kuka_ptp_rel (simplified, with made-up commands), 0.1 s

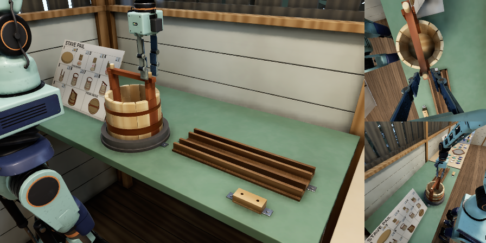R joints -11 16 -46 121 16 49 44, 365 -193 263, 0 0 -100, 100 3 0, 36. Torso joints 436. Base. Camera -306 -837 545, 71 54 -45, 60 -80 -1

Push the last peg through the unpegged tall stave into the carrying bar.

PTP_REL {A1 -1.10, A2 -1.02, A3 -0.64, A4 -1.02, A5 -1.82, A6 1.82, A7 1.83}
